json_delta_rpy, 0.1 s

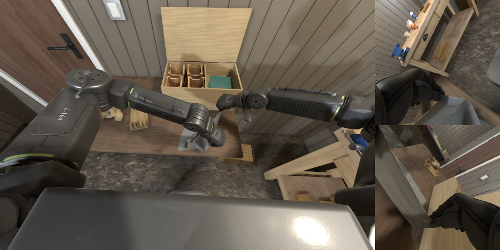R 539 -145 122, 33 3 -94, 25 96 12, 0, tips 14 35 106, 22 40 105, 6 40 106, -8 36 47, -18 35 43. L 348 -91 122, 24 5 -97, 27 96 12, 0, tips 10 -37 105, 19 -41 105, 4 -43 107, -9 -36 47, -18 -35 43. Base. Head 3 57. Camera 124 2 612, 54 3 -84, 5 -100 0

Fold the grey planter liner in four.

{"right": {"position": {"x": 1.9, "y": 7.9, "z": -0.8}, "rotation": {"roll": -1.4, "pitch": 0.2, "yaw": 0.8}}, "left": {"position": {"x": 2.0, "y": 6.6, "z": -0.7}, "rotation": {"roll": -1.4, "pitch": 0.2, "yaw": 0.0}}}
